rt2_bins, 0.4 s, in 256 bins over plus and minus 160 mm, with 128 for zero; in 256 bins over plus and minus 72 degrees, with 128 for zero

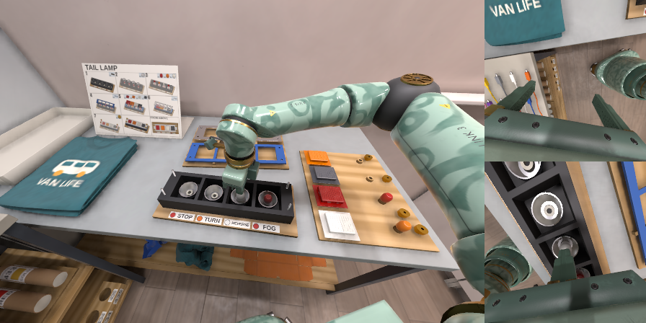R 462 -79 858, 1 0 -100, 85 -53 0, 0. L 425 445 993, 0 0 -100, -66 -75 0, 110. Base. Head -14 46. Camera 203 -20 1244, 68 -17 -72, -25 -97 0

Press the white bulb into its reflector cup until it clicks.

0 128 128 121 128 128 128 254 128 128 128 128 128 128 0 128 128 128 128 128
